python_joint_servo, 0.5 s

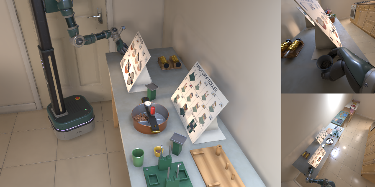R joints 3 10 -3 89 -46 -90 147, 470 -383 51, 55 -44 -71, -63 -78 0, 51, tips 15 12 125, 23 80 126, 6 78 125, -10 40 64, -21 39 57. Torso joints 846. Base. Camera -508 -2106 1048, 43 69 -58, 85 -53 0
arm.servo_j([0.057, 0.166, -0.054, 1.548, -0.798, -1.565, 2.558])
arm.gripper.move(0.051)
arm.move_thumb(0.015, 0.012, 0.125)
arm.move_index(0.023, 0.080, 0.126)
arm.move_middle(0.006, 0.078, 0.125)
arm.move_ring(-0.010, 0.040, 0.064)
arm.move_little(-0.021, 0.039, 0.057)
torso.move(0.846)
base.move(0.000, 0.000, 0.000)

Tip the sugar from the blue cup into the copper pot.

arm.servo_j([0.055, 0.168, -0.051, 1.569, -0.797, -1.576, 2.544])
arm.gripper.move(0.036)
arm.move_thumb(0.016, 0.030, 0.122)
arm.move_index(0.023, 0.071, 0.125)
arm.move_middle(0.006, 0.066, 0.122)
arm.move_ring(-0.010, 0.040, 0.059)
arm.move_little(-0.021, 0.040, 0.053)
